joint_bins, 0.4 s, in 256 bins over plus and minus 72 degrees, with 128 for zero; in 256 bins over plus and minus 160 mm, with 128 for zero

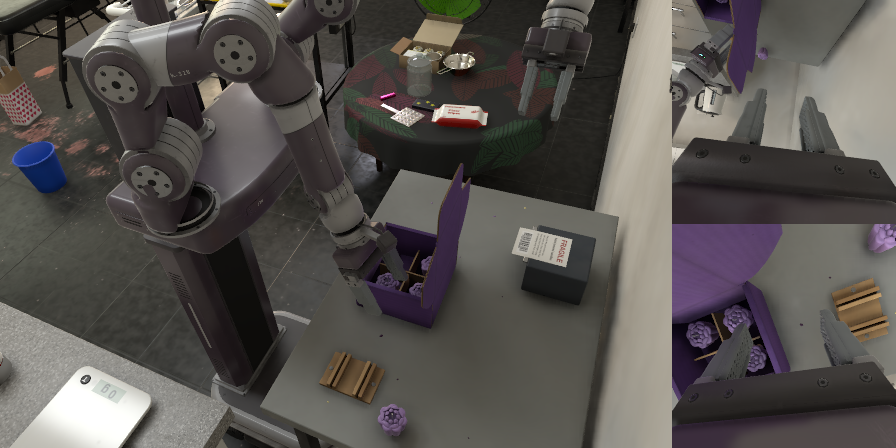R joints -23 3 65 101 -132 18 -16, 390 -103 118, 44 -6 -90, -17 -98 -2, 78. L joints 14 47 -2 67 -137 -85 65, 562 156 366, -1 -71 -71, 100 0 -1, 40. Torso joints 821. Base. Camera 632 -629 868, -37 60 -70, 89 44 -10

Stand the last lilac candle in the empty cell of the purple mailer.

160 136 130 115 121 124 124 213 128 128 128 128 128 128 128 108 128 128 128 128
